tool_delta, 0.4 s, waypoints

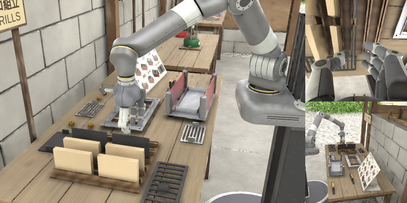R -79 561 1029, 3 99 11, 26 -11 96, 35, tips 0 -30 176, 30 28 178, 0 28 178, -30 28 178. Base. Camera 724, 0 41 91, 100 -1 0

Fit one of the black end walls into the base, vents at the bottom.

R500496543500500499486t500509500i500492500m500493500r500490500 B500500500
